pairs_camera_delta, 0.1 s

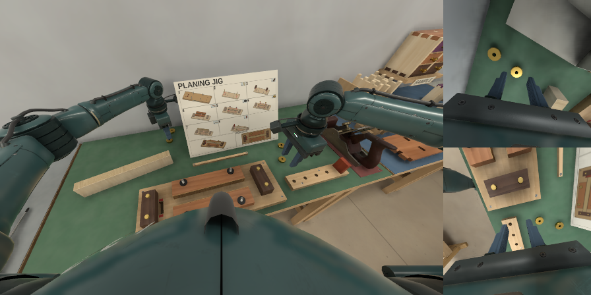R 218 33 474, -1 65 76, -27 -73 63, 38. L -242 -65 659, -1 66 76, 51 66 -56, 43. Base. Head 0 49. Camera 510, 0 -66 -75

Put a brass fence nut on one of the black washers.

R: position x=+0 y=+0 z=+0 rotation rx=+0.0 ry=+0.0 rz=+0.0 | L: position x=-1 y=+18 z=+20 rotation rx=-0.6 ry=+0.4 rz=-0.3 | base forward=+0 left=+0 turn_left=+0.0
